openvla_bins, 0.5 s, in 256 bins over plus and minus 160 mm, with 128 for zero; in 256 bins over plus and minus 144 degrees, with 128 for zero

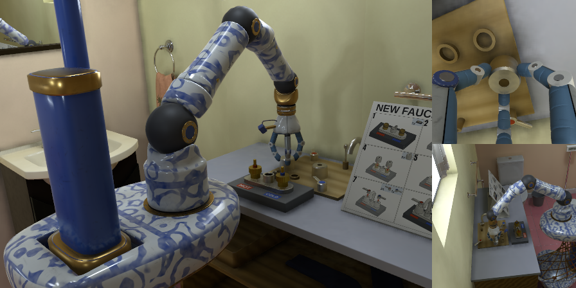R 231 46 1450, 6 95 30, 9 -30 95, 41, tips 0 -28 146, 24 14 146, -26 15 146. Base. Camera 539, -7 -95 -30

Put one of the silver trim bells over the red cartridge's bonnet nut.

111 110 102 128 127 128 47 128 128 128 128 128 128 128 128 128 128 128 128
